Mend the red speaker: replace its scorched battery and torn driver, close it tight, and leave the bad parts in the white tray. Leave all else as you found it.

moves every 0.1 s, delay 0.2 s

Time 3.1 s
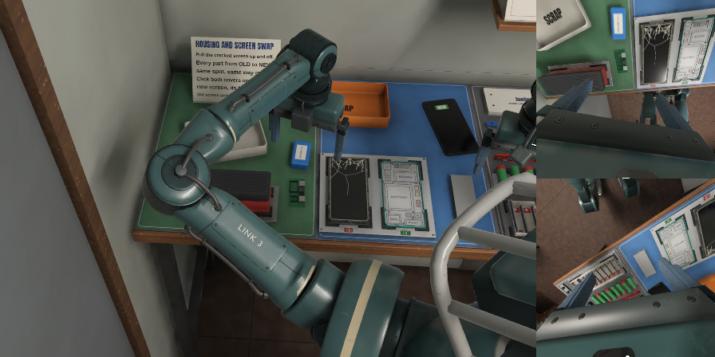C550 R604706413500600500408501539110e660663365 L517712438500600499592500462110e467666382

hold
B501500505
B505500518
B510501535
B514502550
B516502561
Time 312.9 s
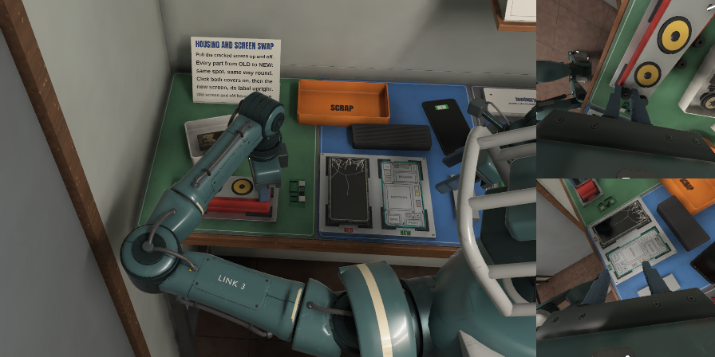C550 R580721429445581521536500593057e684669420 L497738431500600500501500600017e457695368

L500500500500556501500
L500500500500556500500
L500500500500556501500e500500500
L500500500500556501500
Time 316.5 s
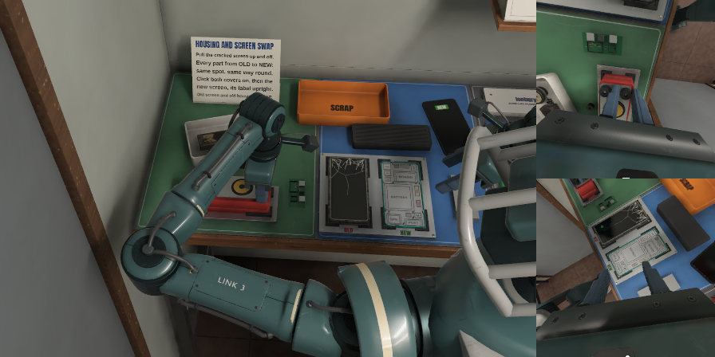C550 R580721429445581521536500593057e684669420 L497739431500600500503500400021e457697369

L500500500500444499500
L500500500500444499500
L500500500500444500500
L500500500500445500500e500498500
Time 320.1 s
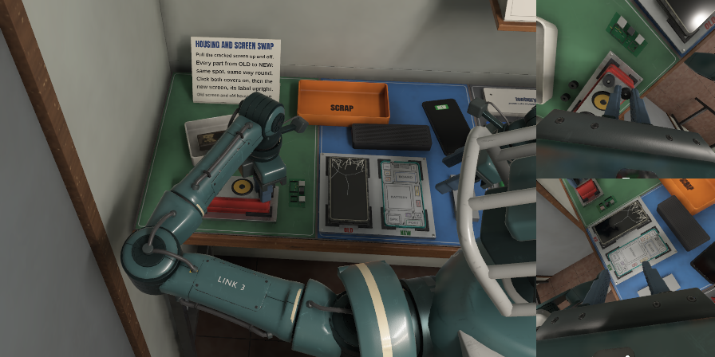C550 R580721429445581521536500593057e684669420 L497739431500600500521500402017e457696369

L500500501500556501500
L500500500501556500500
L500500500501556500500e500499499
L500500500500556501500
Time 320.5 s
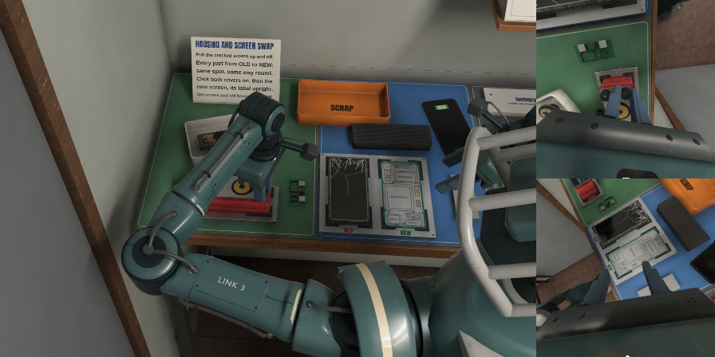C550 R580721429445581521536500593057e684669420 L497739431500600500441500419017e457698369

L500500500500556501500
L500500500500556500500
L500500500500551500500
L500500500500532500500e500497499
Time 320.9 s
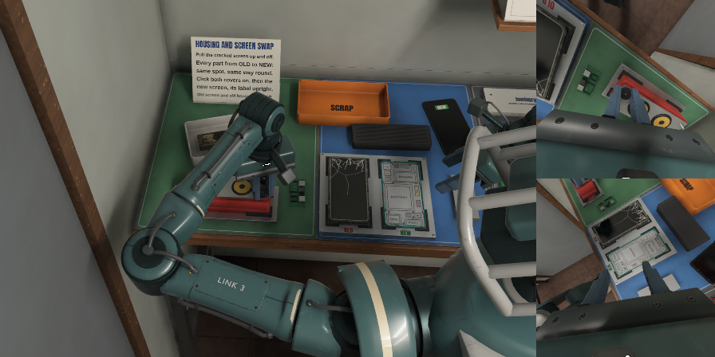C550 R580721429445581521536500593057e684669420 L497739431500600500400500490017e457698369

L500500500500512500500
hold
hold
L500500500500476500510
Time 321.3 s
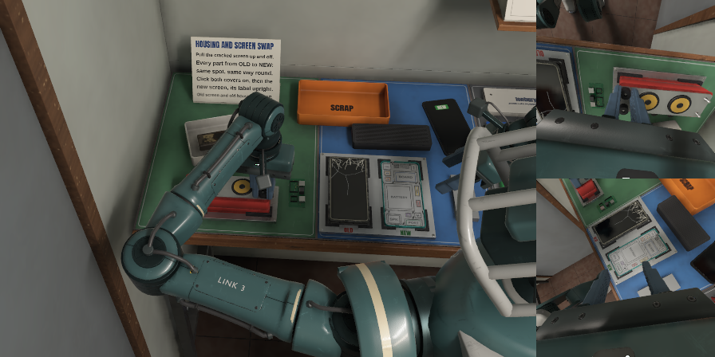C550 R580721429445581521536500593057e684669420 L497739431500600500402501519017e457697369

L500500500500453500505
L500500500500445500500
L500500500500445500500
L500500500501444500500
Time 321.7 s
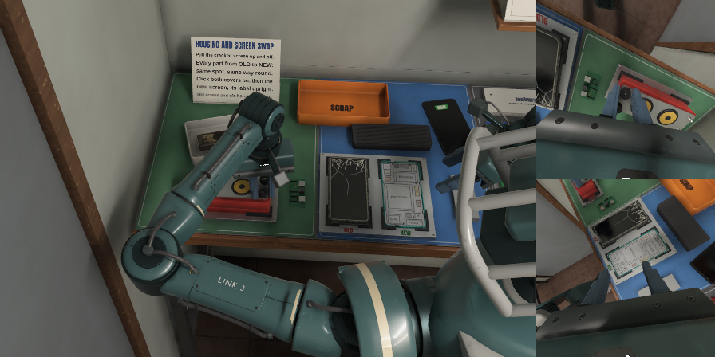C550 R580721429445581521536500593057e684669420 L497739431500600500406500465022e457698369

L500500500501444500500e500496499
L500500500500444499500
L500500500500445499500
L500501500500444500500
